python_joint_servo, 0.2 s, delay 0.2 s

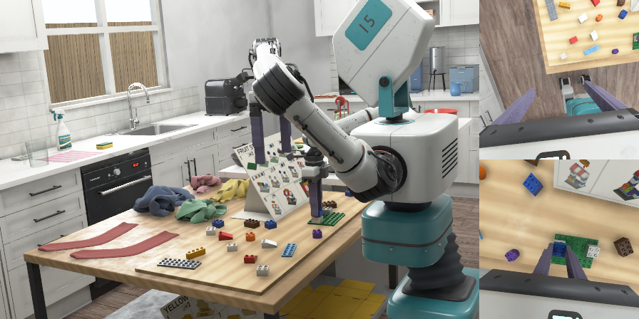R joints 108 59 -117 105 -84 76 -140, 448 -312 59, 1 0 -100, 6 -100 1, 30. L joints 154 40 -112 104 140 -101 60, 325 181 371, 0 0 -100, 0 -100 0, 128. Torso joints 374. Base. Camera -375 1425 657, 53 -82 -20, -85 -53 -8
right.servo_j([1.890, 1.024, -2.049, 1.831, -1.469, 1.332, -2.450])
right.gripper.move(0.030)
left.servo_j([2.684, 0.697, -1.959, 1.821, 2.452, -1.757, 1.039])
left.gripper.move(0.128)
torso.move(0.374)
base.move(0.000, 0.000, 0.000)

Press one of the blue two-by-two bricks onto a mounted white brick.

right.servo_j([1.862, 1.014, -2.055, 1.816, -1.480, 1.310, -2.451])
right.gripper.move(0.019)
left.servo_j([2.680, 0.692, -1.959, 1.815, 2.451, -1.757, 1.037])
